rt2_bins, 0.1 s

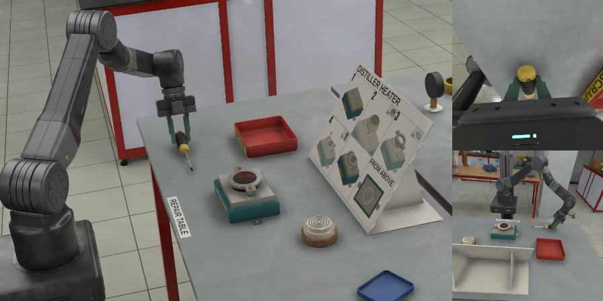R 471 452 30, -1 -33 -94, 100 -3 0, 32. Base. Camera 162 -1527 1007, 19 87 -46, 96 -25 -7

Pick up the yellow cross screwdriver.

0 130 126 142 147 127 128 255 128 128 128
